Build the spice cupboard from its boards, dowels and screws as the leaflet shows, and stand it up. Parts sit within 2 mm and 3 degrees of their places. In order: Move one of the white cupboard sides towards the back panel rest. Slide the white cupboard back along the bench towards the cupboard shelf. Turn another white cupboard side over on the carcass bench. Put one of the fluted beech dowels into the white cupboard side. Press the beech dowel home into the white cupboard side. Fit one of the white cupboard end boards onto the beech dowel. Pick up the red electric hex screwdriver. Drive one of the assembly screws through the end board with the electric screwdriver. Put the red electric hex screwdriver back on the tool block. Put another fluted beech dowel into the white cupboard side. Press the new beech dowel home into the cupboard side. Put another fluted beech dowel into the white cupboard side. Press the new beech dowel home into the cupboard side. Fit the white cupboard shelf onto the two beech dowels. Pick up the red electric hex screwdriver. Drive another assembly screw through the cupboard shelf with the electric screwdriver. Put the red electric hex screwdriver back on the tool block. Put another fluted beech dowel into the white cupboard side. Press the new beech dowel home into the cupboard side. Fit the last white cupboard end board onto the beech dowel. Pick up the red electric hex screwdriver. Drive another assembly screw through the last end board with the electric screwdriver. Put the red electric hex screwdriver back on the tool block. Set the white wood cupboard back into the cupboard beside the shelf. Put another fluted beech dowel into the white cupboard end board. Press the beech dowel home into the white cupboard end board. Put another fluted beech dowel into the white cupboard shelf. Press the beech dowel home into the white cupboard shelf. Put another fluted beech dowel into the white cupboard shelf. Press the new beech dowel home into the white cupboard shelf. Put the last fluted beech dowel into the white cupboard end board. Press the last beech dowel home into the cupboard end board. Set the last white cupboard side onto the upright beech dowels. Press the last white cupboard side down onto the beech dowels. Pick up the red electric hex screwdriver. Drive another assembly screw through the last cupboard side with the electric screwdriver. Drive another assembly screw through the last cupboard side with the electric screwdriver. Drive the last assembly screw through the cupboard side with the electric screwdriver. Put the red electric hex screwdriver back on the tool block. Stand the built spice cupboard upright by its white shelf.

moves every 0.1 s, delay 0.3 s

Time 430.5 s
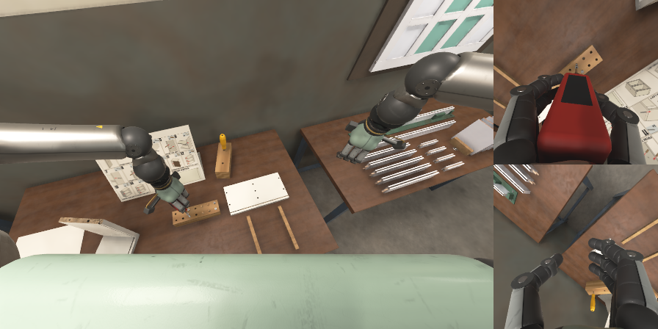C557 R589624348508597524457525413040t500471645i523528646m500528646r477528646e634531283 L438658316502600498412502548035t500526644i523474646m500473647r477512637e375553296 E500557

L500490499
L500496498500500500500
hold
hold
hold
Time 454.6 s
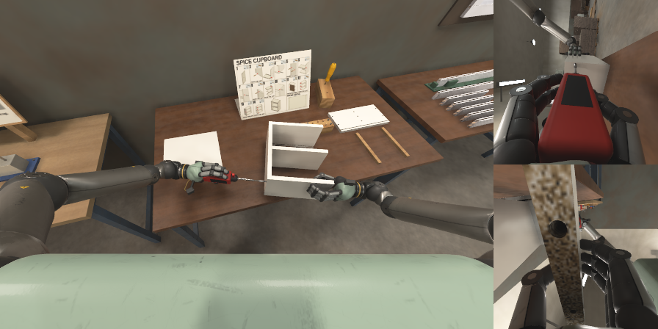C557 R564656329401500511489498401009t500486644i523513645m500513645r477513646e633587271 L480654341599501489499600500035t500525644i523473646m500472646r477512637e386592292 E500557

hold
hold
hold
hold
L507499498
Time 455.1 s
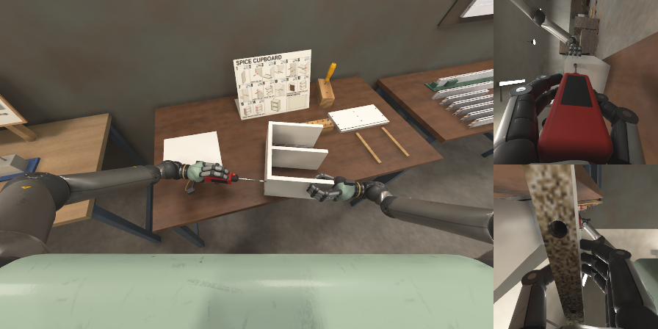C557 R563656329401500511489498401009t500486644i523513645m500513645r477513646e633587271 L481654341599501489499600500035t500525644i523473646m500472647r477512637e386592292 E500557

hold
L507499498
hold
L507498499
L507498499
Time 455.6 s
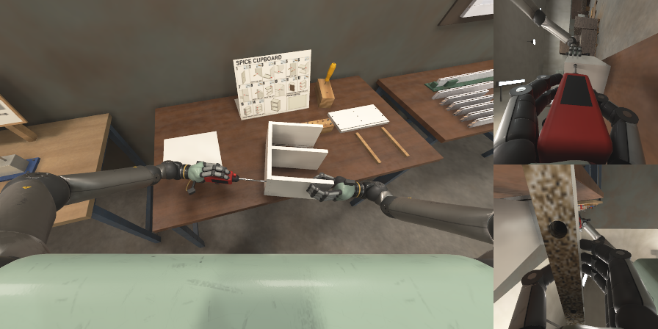C557 R563656329401500511489498401009t500486644i523513645m500513645r477513646e633587271 L482654340599501489499600499035t500525644i523473646m500472647r477512637e386592292 E500557

L507499499
L507499499
L507499498
L507499498
Rt500534478i500480491r500476488 L508499498
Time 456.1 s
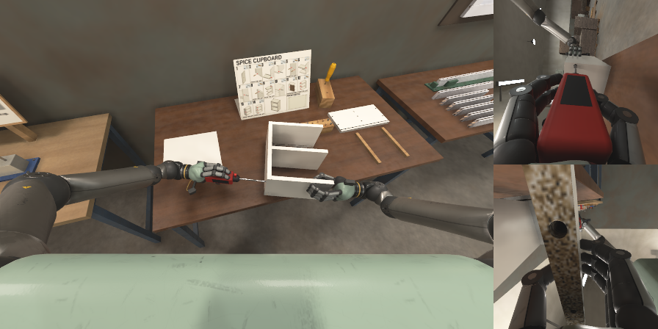C557 R563656329401500511489498401009t500486644i523513645m500513645r477513646e633587271 L482654340599501489499600499035t500525644i523473646m500472647r477512637e387592292 E500557

hold
L508498499
L508498499
L508499499
L508499498
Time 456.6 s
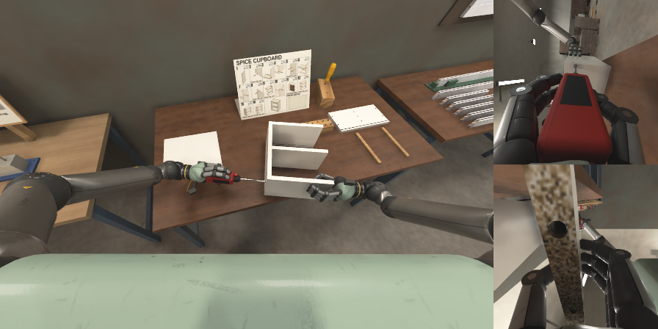C557 R564656329401500511489498401009t500486644i523513645m500513645r477514646e633587271 L483654340599501489499600499035t500525644i523472646m500472647r477512637e387592292 E500557

L509499498
hold
L509498499
hold
L509498498
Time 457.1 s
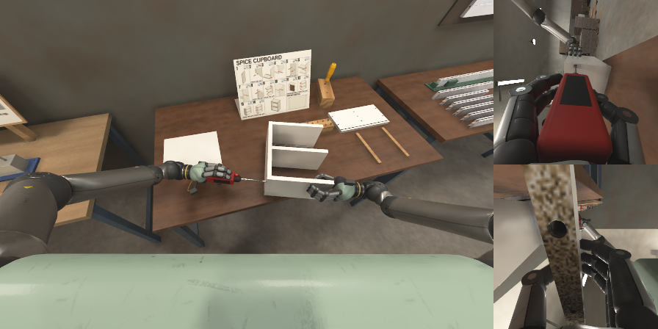C557 R564656329401500511489498401009t500486644i523513645m500513645r477514646e633587271 L484655340599501489499600499035t500525644i523472646m500472647r477512637e387593293 E500557

L509499498503500500500
L509499498
L509498498
L510498498
hold
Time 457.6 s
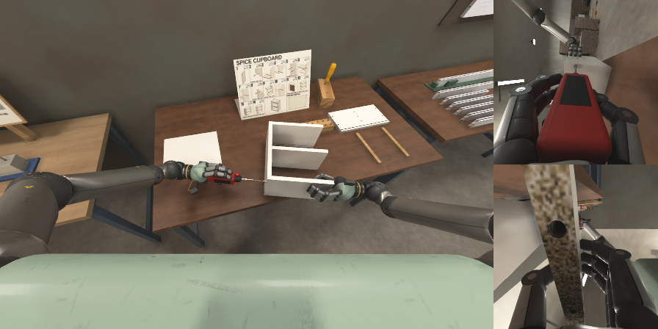C557 R564656329401500511489498401009t500486644i523513645m500513645r477514646e633587271 L484655340599501489499600498035t500525644i523472646m500472647r477512637e387593293 E500557

Rt500536475m500480491r500477490
L510498499
L510498498
hold
L510498498
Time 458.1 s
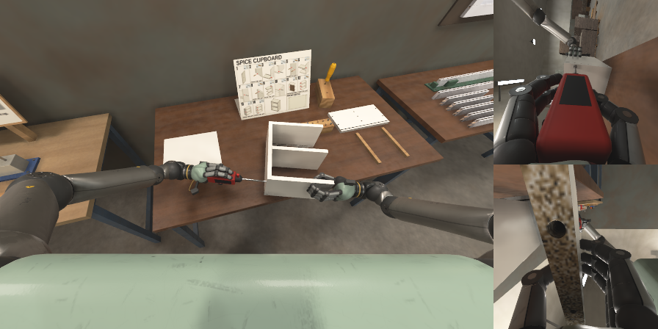C557 R564656329401500511489498401009t500486644i523513645m500513645r477514646e633587271 L485655340599501489499600498035t500525644i523472646m500472647r477512637e388593293 E500557

L510498498
L510498498
L510498498
R492501500500500500500 L510498498
L510498498
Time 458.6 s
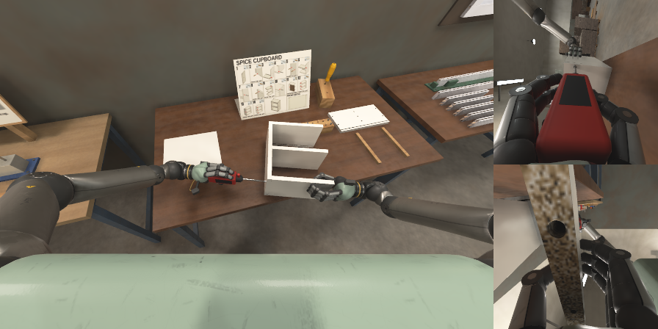C557 R564656329401500511489498401009t500487644i523513645m500513645r477514646e633587271 L485655340599501489499600498035t500525644i523472647m500472647r477512637e388593293 E500557

R492501499500501499500 L511498498
R492501499500501499500
R492501499500500500500 L511498497
hold
R492501499500500500500 L511498497
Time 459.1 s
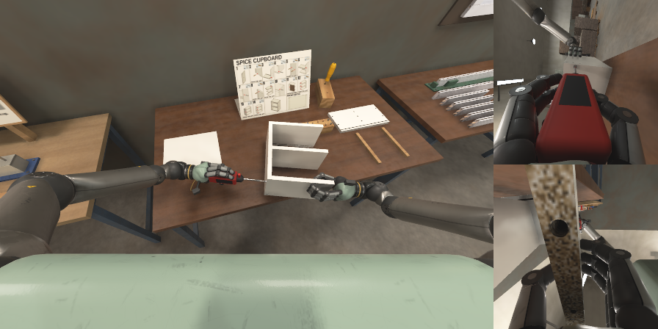C557 R564656329401501511489499401009t500487644i523513645m500513645r477514646e633586271 L486655340599501489499600497035t500525644i523472647m500472647r477512637e388593293 E500557

hold
R492501499500501500500 L511497498
L511497498
R492501499500500500500 L511498497
L511498497
